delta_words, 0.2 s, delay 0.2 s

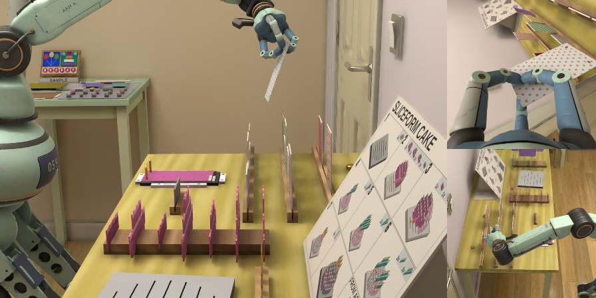R 145 187 1547, 24 47 -85, 29 80 52, 3, tips 0 -10 133, 9 3 133, -7 4 143. Base. Camera 463, -1 27 96, 100 2 0

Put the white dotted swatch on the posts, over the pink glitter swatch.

R left 77 down 35 near 35 cw 2 tipleft 17 close 2t500501500i499501500m507496495 B500500500
